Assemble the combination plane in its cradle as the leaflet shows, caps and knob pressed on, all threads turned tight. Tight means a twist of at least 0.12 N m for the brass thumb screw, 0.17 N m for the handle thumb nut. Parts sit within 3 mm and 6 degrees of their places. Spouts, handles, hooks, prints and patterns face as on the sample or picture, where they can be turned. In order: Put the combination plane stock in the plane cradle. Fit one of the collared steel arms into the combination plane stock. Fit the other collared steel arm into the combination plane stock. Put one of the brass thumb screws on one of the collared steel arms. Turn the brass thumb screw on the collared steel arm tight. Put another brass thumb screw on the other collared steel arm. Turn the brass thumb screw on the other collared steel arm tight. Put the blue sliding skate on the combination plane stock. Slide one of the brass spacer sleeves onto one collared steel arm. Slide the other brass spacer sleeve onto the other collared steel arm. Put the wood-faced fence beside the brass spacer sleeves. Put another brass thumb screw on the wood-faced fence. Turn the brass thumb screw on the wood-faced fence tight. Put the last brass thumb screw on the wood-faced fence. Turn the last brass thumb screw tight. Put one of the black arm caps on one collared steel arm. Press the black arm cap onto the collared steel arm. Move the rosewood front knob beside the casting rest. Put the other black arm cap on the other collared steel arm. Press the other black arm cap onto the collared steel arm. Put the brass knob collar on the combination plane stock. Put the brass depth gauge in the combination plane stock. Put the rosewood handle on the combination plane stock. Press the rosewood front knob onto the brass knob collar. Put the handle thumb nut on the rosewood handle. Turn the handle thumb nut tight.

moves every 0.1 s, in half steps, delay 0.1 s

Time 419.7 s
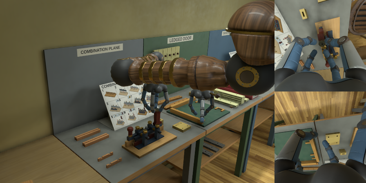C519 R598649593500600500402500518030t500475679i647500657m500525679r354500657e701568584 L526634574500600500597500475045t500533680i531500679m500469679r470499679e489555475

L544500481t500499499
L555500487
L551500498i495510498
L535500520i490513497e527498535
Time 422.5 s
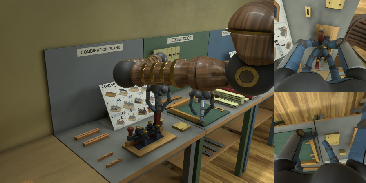C519 R597649593500600500402500518030t500475679i647500657m500525679r354500657e701568584 L531635576500600500600500508026t500525679i522500679m500479679r479500679e492557479

Lt500499500i498500499m500502499r502500499
Lt500493496i489499494m500511494r510500494
Lt500486493i481499488m500519488r519500488
Lt500482490i475500484m500525484r524500484
Lr523500486
Lt500484491
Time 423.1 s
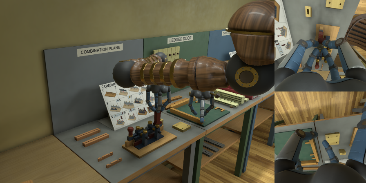C519 R597649593500600500402500518030t500475679i647500657m500525679r354500657e701568584 L531635575499600500600501508024t500524679i521500679m501481679r482501678e492557478

Lr522499486
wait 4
L502498499500508500500
L502498499500526500500
L503498497499538498500
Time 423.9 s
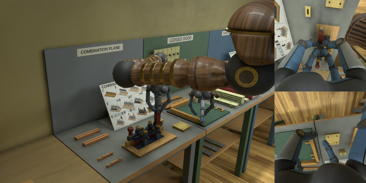C519 R597649593500600500402500518030t500475679i647500657m500525679r354500657e701568584 L531635575499600500600501507023t500523678i521500679m501481679r483501678e492557478

L503498497500542497500e502492506
L503498497502544499500
L503498497500544500500
L502496499500544500500
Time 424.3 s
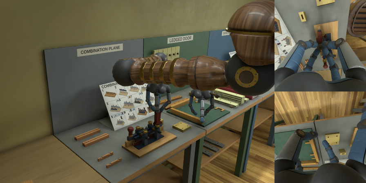C519 R597649593500600500402500518030t500475679i647500657m500525679r354500657e701568584 L531635575499600500597501475019t500521677i520494679m495482678r482505678e492556479

L502496499500546497500
L502496496500536497500
Li479511487m507522486r523493486
hold
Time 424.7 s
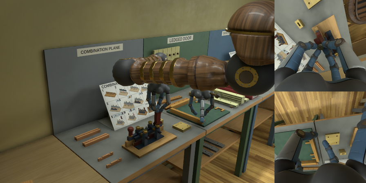C519 R597649593500600500402500518030t500475679i647500657m500525679r354500657e701568584 L531635575499600500585500447018t500521677i517489677m493484677r482507677e492556479

L500496497502502499500i480514488r522492486
hold
hold
Lt500493497i490504495m504511494r512496494
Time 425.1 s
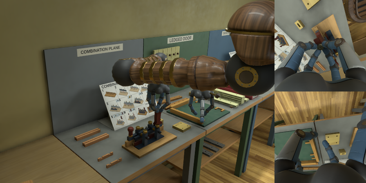C519 R597649593500600500402500518030t500475679i647500657m500525679r354500657e701568584 L531635575499600500584501446018t500521677i517489677m493484677r483507677e492556478

Lt500499500i500499500m500500501r500501500
Lt500501500i501500500m500499500r499500500
Lt500502500i502501500m500498500r498500500
Lt500502500i502501500m501498499r498500500
L500498497i502501500
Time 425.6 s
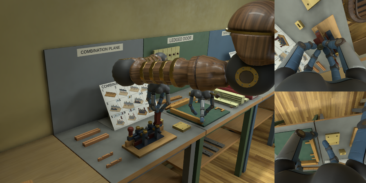C519 R597649593500600500402500518030t500475679i647500657m500525679r354500657e701568584 L531635575500600500584500445022t500523677i519488677m492481678r481507678e492556478

Lr499500500
Lt500498500
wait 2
L500498497500480500500e504498505
L500498497500446500500t500500499
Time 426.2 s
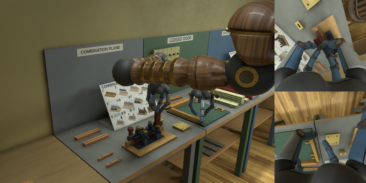C519 R597649593500600500402500518030t500475679i647500657m500525679r354500657e701568584 L531635575500600500585500447023t500522678i520489677m493480678r480507678e492556478

L499498498500422500500e507512505
L499498498500414500500
L500498497500434500500e505508503
L500500497500470500500t500499500
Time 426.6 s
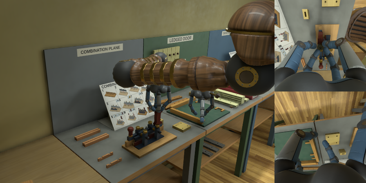C519 R597649593500600500402500518030t500475679i647500657m500525679r354500657e701568584 L531635576500600500600500501023t500522677i520489677m493480678r479507678e492557479

Lt500499500
L499498496500500500500
hold
Lt500504502i497511502m507503501r503493501
L500500497
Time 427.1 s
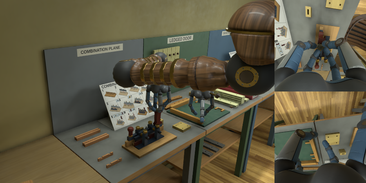C519 R597649593500600500402500518030t500475679i647500657m500525679r354500657e701568584 L531635576500600500600500508023t500522677i520490677m493480678r479507678e492557479

Li496508501m506504501r499494501
Lt500499500i495501497m501504498r506499497
Lt500492496i485498490m499513492r515501491
Lt500486493i477498485m498521486r524502486
Lt500486493i476498485m498523485r524503485
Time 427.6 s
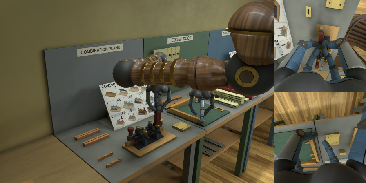C519 R597649593500600500402500518030t500475679i647500657m500525679r354500657e701568584 L531635576500600500600500508021t500522677i519497679m499482679r480501679e492557479

hold
Li478499486m497523485r523503486
Li478499486r523504486
Li478498486m496523485
hold
L500500497500508500500
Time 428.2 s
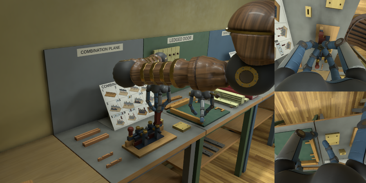C519 R597649593500600500402500518030t500475679i647500657m500525679r354500657e701568584 L531635576499600500600501508020t500521677i517495678m498482679r481503678e492557479

L500500497500526500500i484504490m495523484r524505485
L502500496500538500500
L502500496500542500500i487506492r524503485
L499500496500544500500e502492506
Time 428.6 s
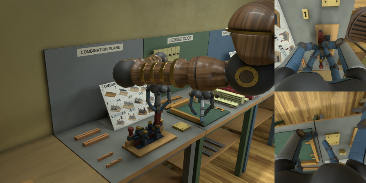C519 R597649593500600500402500518030t500475679i647500657m500525679r354500657e701568584 L531635576500600500600500491020t500521677i513490675m495482678r480506678e492557479

L499498496500544500500t500489493i494508497m501519488r522498487
L500498497500542500500t500486492i493509497m502520487r522495487
L500496497500542500500t500485491i491511496m503521487r521492487
L500496497500532500500i491513496r521490488
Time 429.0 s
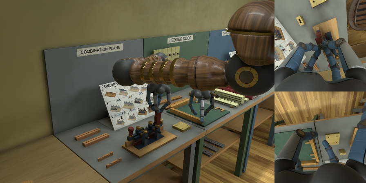C519 R597649593500600500402500518030t500475679i647500657m500525679r354500657e701568584 L531635575499600500591501458019t500522677i512488674m491484677r483511677e492556479

L500496497500516500500i491516496r519488488
Li492518497m506520488r519487489
Lt500485492i492519497m507517490r519486489
Lt499484491i492520496m507516490r519485489
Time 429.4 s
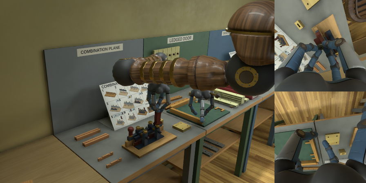C519 R597649593500600500402500518030t500475679i647500657m500525679r354500657e701568584 L531635575499600500584501445016t500522677i511487674m490487675r484513676e492556479

Lt500492496i496508498m503508495r510496495
Lt500500499i500500499m499500500r500501500
Lt500501500i501500500m499499500r499501500
Lt500501500i501500500m500499500r498500500
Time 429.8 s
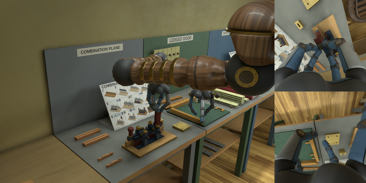C519 R597649593500600500402500518030t500475679i647500657m500525679r354500657e701568584 L531635575499600500584501445018t500523677i512486674m491485676r484512676e492556479

Lt500502500i502501500m500498499r498500499
Lt500503499i503501500m500498499r498500499
Lt500503500i504502501m500497500r497500500
Lt500501500i504502500m500498500
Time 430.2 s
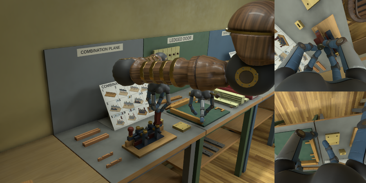C519 R597649593500600500402500518030t500475679i647500657m500525679r354500657e701568584 L531635575499600500584501445024t500526677i514486674m490483675r481513676e492555479

Lt500498500i503502500
hold
hold
Li499500500
L500498497
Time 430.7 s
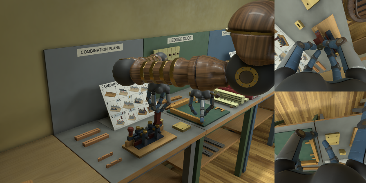C519 R597649593500600500402500518030t500475679i647500657m500525679r354500657e701568584 L531635575499600500584501445024t500524677i517487674m490481675r479513676e492555479

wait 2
Lt500504501i508504502m504492502r493495501
Lt500505502i511508504m506490503r492492502
Lt500505501i511510504m507490502r492491502
Lt500503501i507507503m505494502r495493502
Li506505502m503497501r497495501
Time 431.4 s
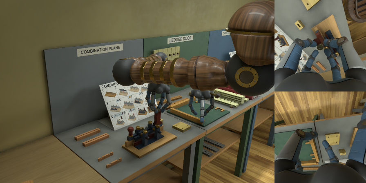C519 R597649593500600500402500518030t500475679i647500657m500525679r354500657e701568584 L531635575499600500584501445038t500529678i526496677m497472678r471504678e492555479

Li506505502
L500500497502490499500m501499500e503500503
L502500499500470497500i506504502m501499500
L500500497499452498500i505502502
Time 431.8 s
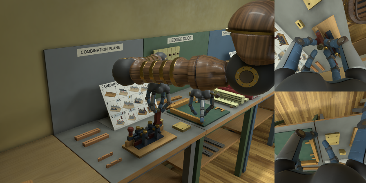C519 R597649593500600500402500518030t500475679i647500657m500525679r354500657e701568584 L531635576500600501587500451041t500530679i529501678m499470679r469500679e492555478

L500500497500438500500i505501502e504510502
L499500498500434500500
L497500497500438500500i504498502
L500500497500456500500i499498500e505502506
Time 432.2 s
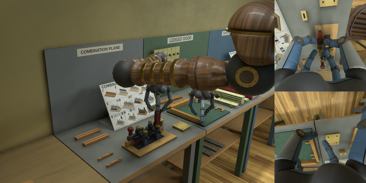C519 R597649593500600500402500518030t500475679i647500657m500525679r354500657e701568584 L531635576501600500600499494042t500531679i534503680m500469679r469500679e492557478

L500498497500480500500i497498499
L500498497
hold
hold
hold
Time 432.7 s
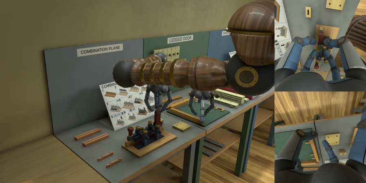C519 R597649593500600500402500518030t500475679i647500657m500525679r354500657e701568584 L531635576500600500600500509042t500531679i531500679m500469679r469500679e492557478

L499498496t500495500i495500500m500505500r505500500
L500500494
L500500494501500502500t500495500i495500500m500505500r505500500
Lt500495500i494500500m500505500r505500500
Lt500495500i495500500m500505500r505500500
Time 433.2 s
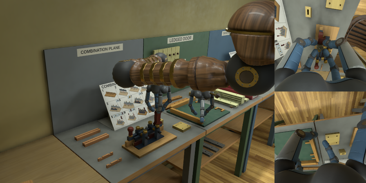C519 R597649593500600500402500518030t500475679i647500657m500525679r354500657e701568584 L531635575500600501600500509032t500525679i526500679m500474679r474500679e492557478

Lt500499500i494500500m500505500r505500500
Li494500500m500505500r506500500
Li497500500m500506500r506500500
Li500499499m500506499r506500499
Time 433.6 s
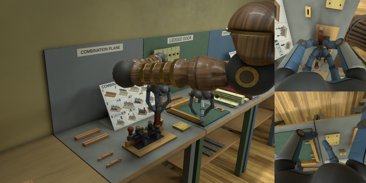C519 R597649593500600500402500518030t500475679i647500657m500525679r354500657e701568584 L531635575500600501600500509026t500524679i521501680m499479680r480500679e492557478

L500500497500502500500t500494497i492499495m501507496r506499496
L500500497500514500500t500486493i479499489m501518489r518499489
L500500497500526500500t500479488i469499481m501528481r528499481
L500498497500530500500t500478487i466500478m501531478r530499479
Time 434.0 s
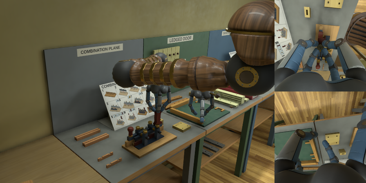C519 R597649593500600500402500518030t500475679i647500657m500525679r354500657e701568584 L531635575500600500600500501021t500522678i521499679m499481679r482501678e492557478

L500498497500532500500m502531479
L500498497500532500500
L500498497499530498500
L500498497500520497500
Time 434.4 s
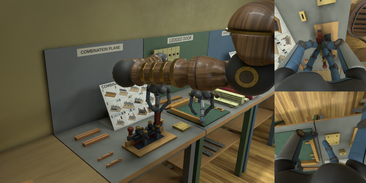C519 R597649593500600500402500518030t500475679i647500657m500525679r354500657e701568584 L531635575499600500598501478019t500519677i520494679m495481679r483505678e492557478

hold
hold
L502498499502514499500e504494507
L502498499502528499500
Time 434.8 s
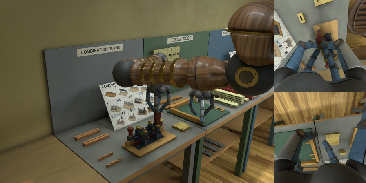C519 R597649593500600500402500518030t500475679i647500657m500525679r354500657e701568584 L531635575499600500596501473019t500519677i520493679m495481679r483505678e492557478

L502498499500532497500
L500498497500530497500
L500498497502520499500
Lt500482489i470512481
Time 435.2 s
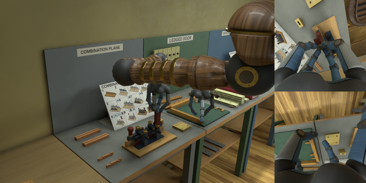C519 R597649593500600500402500518030t500475679i647500657m500525679r354500657e701568584 L531635575499600500587501451017t500519677i518489678m491482678r483508678e492555479

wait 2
Lt500474483i462513471m510538470r539491470
L500498497500502497500t500473481i460513468m510540467r541491467
L500498497500510497500t500472481i459514468m510541467
L502498499502520499500
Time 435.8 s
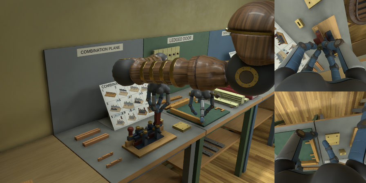C519 R597649593500600500402500518030t500475679i647500657m500525679r354500657e701568584 L531635575499600500587501450017t500519677i517488677m491483678r483508678e492555479

L502498499502524499500
L500496497500526497500i461517469r541489467e501498502
L502496499500528497500
L502496499502526499500t500472480i461519469m512538468r538488468
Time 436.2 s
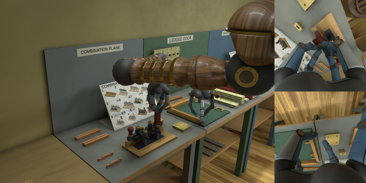C519 R597649593500600500402500518030t500475679i647500657m500525679r354500657e701568584 L531636575499600500577501436015t500518677i515486677m491485677r486509677e492555479

L504496499502514499500i462520469m512537469r537486469
Li462522470m512536470r536486470
hold
Li463523470
Lt500478486i468517477m505529479r530492478
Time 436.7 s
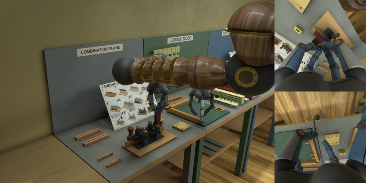C519 R597649593500600500402500518030t500475679i647500657m500525679r354500657e701568584 L531636575498600500568501427013t500519677i514485676m490486676r487510676e492555479

L504494499t500492496i489505494m504510494r510496494
Lt500501500i501500500m500499500r499500500
Lt500501500m501499500r499500500
Lt500502500i502501500m501498500r499500500
Lt500502500i502501500m502498500r499499499
Lt500506500i508504501m504493500r494498499
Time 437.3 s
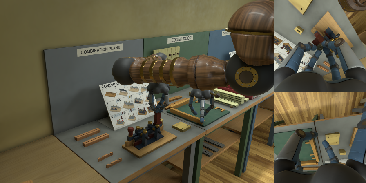C519 R597649593500600500402500518030t500475679i647500657m500525679r354500657e701568584 L531635575499600500568501427019t500521677i516484676m489483677r483511677e492555479

Lt500508501i511509502m505488501r488495500
Li512511502m509488501r487494501
Lt500502501i510510502m507493502r492493502
Li508510502m505498501
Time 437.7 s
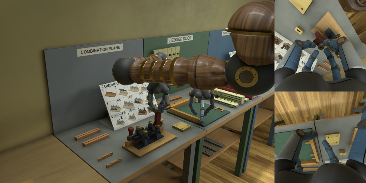C519 R597649593500600500402500518030t500475679i647500657m500525679r354500657e701568584 L531635576499600500568501427038t500529678i526490677m496472678r472505677e492555479

Li507510503r500496502
Li506511502
Li505512502r501499500
L503500495499498498500i505513502
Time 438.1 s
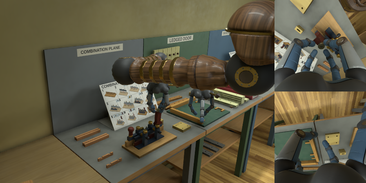C519 R597649593500600500402500518030t500475679i647500657m500525679r354500657e701568584 L531635576499600501569501428038t500529679i530492678m499471679r471500679e492554479

L503498495500478497500i504514502e504504505
L505498493500456497500i504515502
L505498493500434500500i503516502e505510503
L503498495500418500500i502516501e507512505
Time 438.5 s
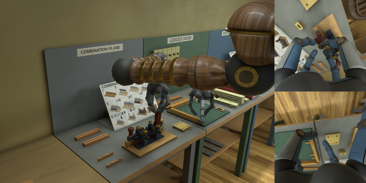C519 R597649593500600500402500518030t500475679i647500657m500525679r354500657e701568584 L531635576500600501584501446038t500529679i532498679m500471678r471500679e491555478

L505498496499416498500i500513500
L502500496499426498500i498509499e505510503
L500502497500456500500i497500499
Li497500499
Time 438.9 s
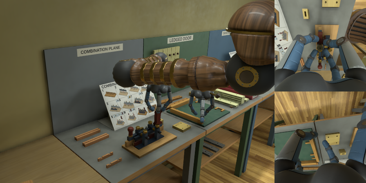C519 R598649593500600500402500518030t500475679i647500657m500525679r354500657e701568584 L531635575500600500600500501038t500528679i532514679m500471678r471500679e492557478

Li497491499
Li498489500
L499498496i499489500
hold
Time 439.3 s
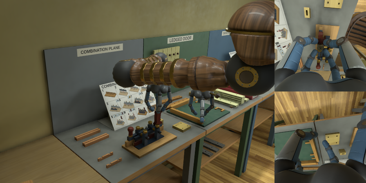C519 R597649593500600500402500518030t500475679i647500657m500525679r354500657e701568584 L531635575500600500600500503038t500528679i529504679m500471678r471500679e492557478

Lt500497500i497498500m500502500r502500500
Lt500495500i495499500m500504500r504500500
L500500497i495500500r505500500
Lt500495500i495500500m500504500r505500500
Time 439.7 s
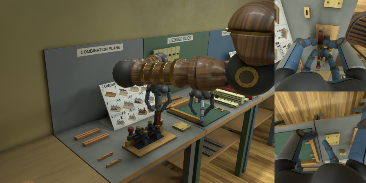C519 R597649593500600500402500518030t500475679i647500657m500525679r354500657e701568584 L531635575500600500600500503032t500525679i526500679m500473679r474500679e492557478

Lt500495500i495500500m500504500r505500500
Lt500495500i495500500m500504500r505500500
Lt500500499i494500500m500505500r505500500
Li499500499m500505500r505500500
